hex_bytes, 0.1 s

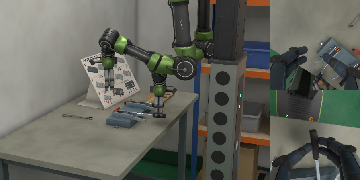R 118 693 1974, -2 97 -23, -15 -23 -96, 9, tips 0 -13 144, 12 13 146, -12 13 145. L -121 525 1879, 0 100 0, -17 0 98, 32, tips 0 25 145, 12 -24 147, -12 -24 147. Base. Camera 1549, 0 28 96, 100 0 0

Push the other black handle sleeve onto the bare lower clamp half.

7F78028017F28077F3FFF800800800800800800800800800800800800800800800BE8800800800800800800800800800800800800
